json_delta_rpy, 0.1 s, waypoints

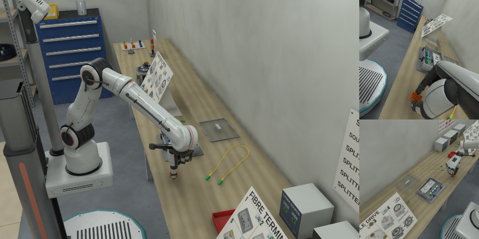R 435 -243 44, -10 3 -99, 23 97 0, 6, tips 21 46 176, 22 84 178, 9 62 92, -14 58 81, -31 59 73. Base. Camera 189 -1406 952, 21 85 -48, 97 -25 -4

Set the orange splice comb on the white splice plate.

{"arm": {"position": {"x": 6.6, "y": 12.9, "z": 23.3}, "rotation": {"roll": 0.1, "pitch": 0.5, "yaw": -6.0}, "grip": 0.00, "thumb": {"thumb_x": 0.9, "thumb_y": 9.7, "thumb_z": -2.6}, "index": {"index_x": 0.9, "index_y": -8.1, "index_z": -3.0}, "middle": {"middle_x": 0.0, "middle_y": 0.9, "middle_z": -1.6}, "ring": {"ring_x": -0.6, "ring_y": 1.7, "ring_z": -1.0}, "little": {"little_x": 0.5, "little_y": 0.1, "little_z": -0.6}}, "base": {"forward": 0.2, "left": 0.4, "turn_left": 0.0}}
